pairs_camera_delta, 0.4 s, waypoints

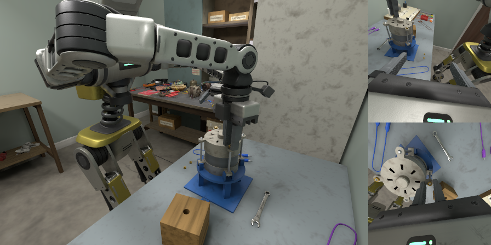R 123 54 472, 2 92 39, 44 34 -83, 19. L 127 -86 785, -55 63 -55, -80 -22 56, 110. Base. Camera 426, -2 -92 -39

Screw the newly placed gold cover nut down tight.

R: position x=+0 y=+1 z=+1 rotation rx=-1.0 ry=-49.9 rz=-21.1 | L: position x=+0 y=+0 z=-1 | base forward=-1 left=+0 turn_left=+0.0
